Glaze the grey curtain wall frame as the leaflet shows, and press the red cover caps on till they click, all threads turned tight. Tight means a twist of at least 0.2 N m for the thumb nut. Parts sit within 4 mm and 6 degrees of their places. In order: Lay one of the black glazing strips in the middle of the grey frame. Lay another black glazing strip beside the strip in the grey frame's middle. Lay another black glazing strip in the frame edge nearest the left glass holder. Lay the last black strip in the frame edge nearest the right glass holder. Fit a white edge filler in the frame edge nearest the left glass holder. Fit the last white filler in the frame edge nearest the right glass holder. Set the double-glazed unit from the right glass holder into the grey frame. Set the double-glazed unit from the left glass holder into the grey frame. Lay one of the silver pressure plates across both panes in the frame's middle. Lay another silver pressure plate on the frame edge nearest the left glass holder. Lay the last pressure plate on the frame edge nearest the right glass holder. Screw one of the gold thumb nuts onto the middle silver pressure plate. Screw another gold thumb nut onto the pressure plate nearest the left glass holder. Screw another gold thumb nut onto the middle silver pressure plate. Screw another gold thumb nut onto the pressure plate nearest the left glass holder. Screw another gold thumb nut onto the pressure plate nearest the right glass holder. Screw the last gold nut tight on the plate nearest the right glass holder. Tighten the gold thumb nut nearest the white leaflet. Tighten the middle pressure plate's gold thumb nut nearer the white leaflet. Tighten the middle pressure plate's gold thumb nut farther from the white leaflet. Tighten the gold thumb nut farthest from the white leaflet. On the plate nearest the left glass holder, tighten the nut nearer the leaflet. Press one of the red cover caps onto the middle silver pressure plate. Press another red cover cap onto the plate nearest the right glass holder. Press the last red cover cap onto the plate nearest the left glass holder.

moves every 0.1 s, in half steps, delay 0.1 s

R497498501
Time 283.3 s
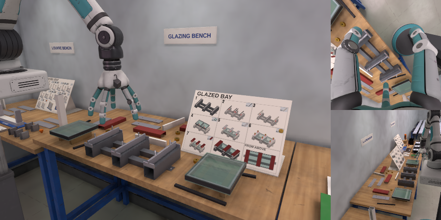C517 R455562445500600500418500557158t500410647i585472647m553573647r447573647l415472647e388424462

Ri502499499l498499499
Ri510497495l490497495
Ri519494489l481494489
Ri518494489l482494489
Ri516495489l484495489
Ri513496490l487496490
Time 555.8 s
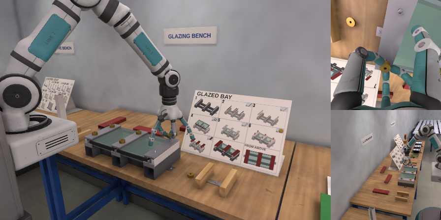C517 R502601476500600500470500595020t500481632i589471645m510514632r489516633l410471645e439466442

R498510499
R499510497
R499508497
R499508497
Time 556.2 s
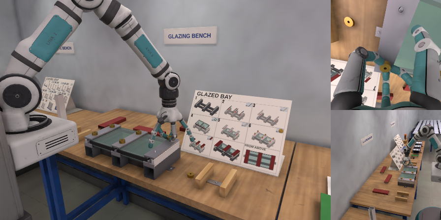C517 R502603476500600500470500595020t500481632i589471645m510514632r489516633l410471645e440467443

R498508499
R498506499
R498498499t500505497m498497498r502495497l501500500
Rr502494496
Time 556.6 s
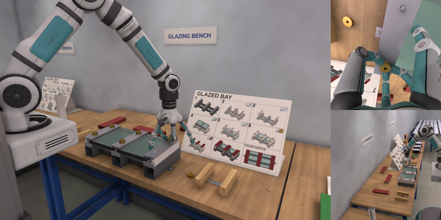C517 R502605476500600500470500595020t500481632i589471645m510514632r489515632l410471645e441467444

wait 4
R501498498r502496497
R503500499499500497500t500502499m499499499r501498499
R502500501t500499500m500501500r499500500
R503498504r499500500
R504500506t500499500m501501500r499501500
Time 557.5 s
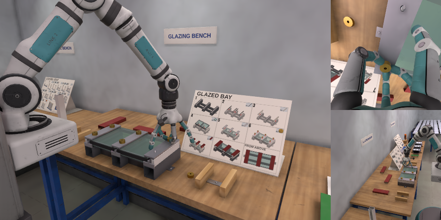C517 R502605476501600500470501595021t500481632i589471645m510514632r489516632l411471645e441467444

R503500508t500499500m501501500
R496498512t500498499i502499499m502503500r498503500l498500499
R486498515t500497499m503504500r498503500
R460500523m502503500
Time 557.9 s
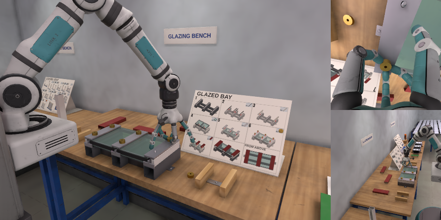C517 R503605477501600500470501595026t500476633i589471645m511516632r488516632l411471645e441468444

R439500532
R453498550t500507496
R493498559t500507496
R542500537t500502499i507498496m501501500l493497496
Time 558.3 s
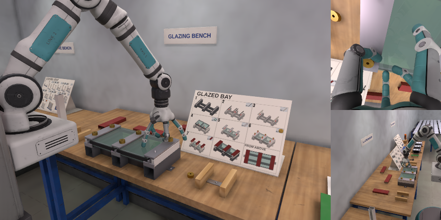C517 R494605484501600500470501595032t500474632i591470644m513519632r486519632l409471644e437466447

R578498505502498501500t500500501i510497495l490496494
R580500464
R545506431t500493505i506498497l494498497
R493498443t500498502i506498496r499501500l493498496
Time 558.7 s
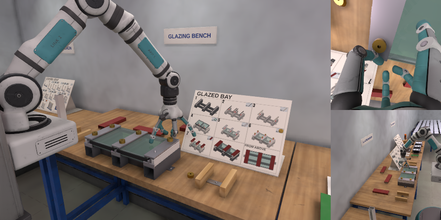C517 R505605487500600499470501595030t500477631i599468640m514519632r486519632l401468640e443471449

R453496472i509497494l492497494
R431498504i509497493l492497493
R428500524i507498494l494498494
R453500550t500507496
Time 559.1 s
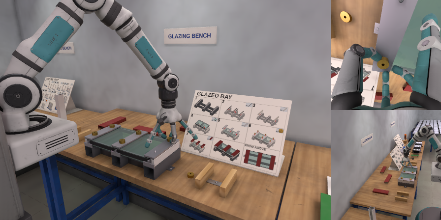C517 R500605479501600500469500595037t500469635i607465634m514520632r486520632l393465634e439467445

R495500560t500507496
R544500537t500502499i502499498l498499499
R578498505l499500500
R579500463t500494504l499500499
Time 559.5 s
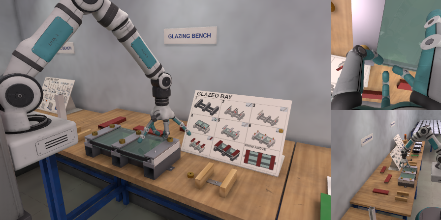C517 R496605489500600499470501595029t500481629i611464631m514520632r485520632l389464630e438468450

R545506431t500492504
R494498444t500497501
R453496472
R431496504t500501500i501500499l499499499
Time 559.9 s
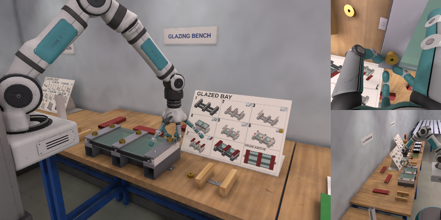C517 R506605480500600500470500595033t500475633i612463630m514520632r485520632l388464630e443470446

R428500524l499500500
R454502549t500508497
R496500558t500507497
R544500537t500502499
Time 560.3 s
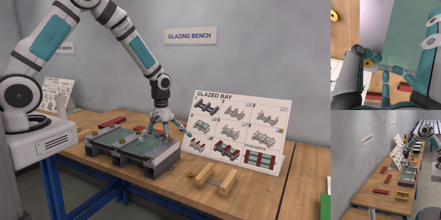C517 R494605484501600500469500595033t500475633i613463629m514520632r485520632l387463629e437466447

R577498507
R580500464t500494503
R545504431t500492504
R495498442t500496502
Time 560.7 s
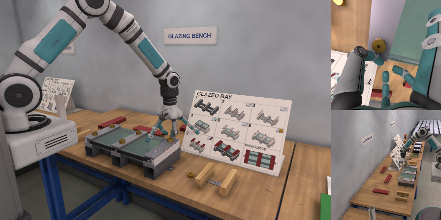C517 R505605487501600499470501595031t500478631i613463629m514520632r485520632l387464629e443471449

R453496472t500499500
R431498504t500501500
R429500527
R455502551t500508497
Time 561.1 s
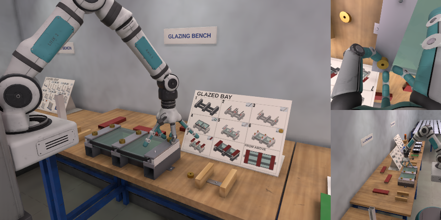C517 R500605479501600500469500595037t500469635i613463629m514520632r485520632l387464629e439467445

R495500560t500506497
R545500536t500501499
R578498505
R579500463t500494504
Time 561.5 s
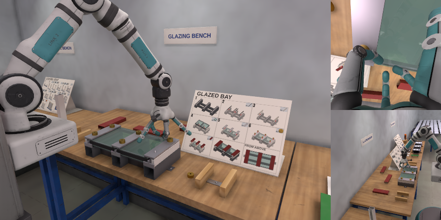C517 R496605489500600499470501595029t500481629i613463629m514520632r485520632l387464629e439469450

R544504430t500493504
R495498442t500497502
R455496473t500499501
R432498507
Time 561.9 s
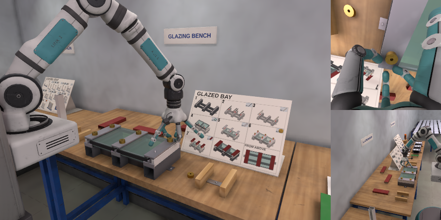C517 R506605480500600500470500595033t500475633i613463629m514519632r485520632l387464629e443470446

R427500526t500502499
R451502549t500508497
R493502559t500508497
R544500537t500502499
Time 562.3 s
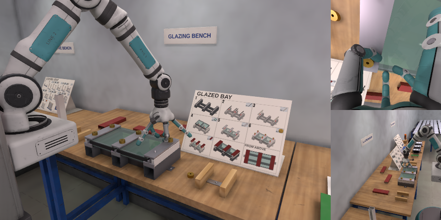C517 R494605484501600500469500595034t500474633i613463629m514519632r485520632l387464629e437466447

R578498505
R579498463
R544504430t500493504
R494498444t500497501
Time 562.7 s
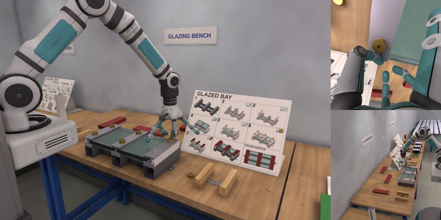C517 R505605487500600499470501595031t500478631i613463629m514519632r485520632l387464629e443471449

R455496473t500499500
R433498505
R426500519t500503499
R446502523t500508497
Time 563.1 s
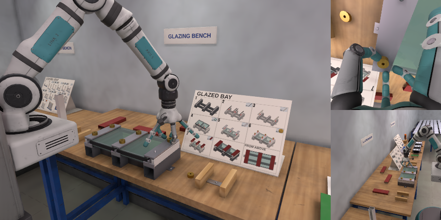C517 R500605479501600500469500595037t500468635i613463629m514520632r485520632l387464629e440467445

Rt500507498
Rt500502499
Rt500500501
hold
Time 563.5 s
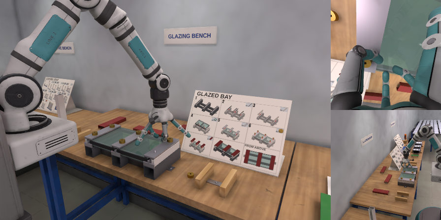C517 R493605483501600500469500595032t500477632i613463629m514520632r485520632l387464629e437466447

hold
R503498526t500499500
R512498548
R546498538
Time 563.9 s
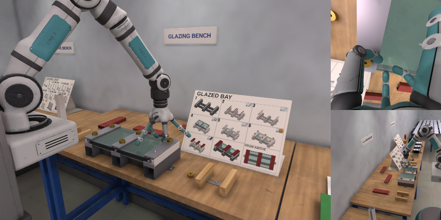C517 R494605484501600500469500595032t500476633i613463629m514520632r485520632l387464629e437466447

R577498507
R580500464
R545504431t500494503
R495498442t500498501
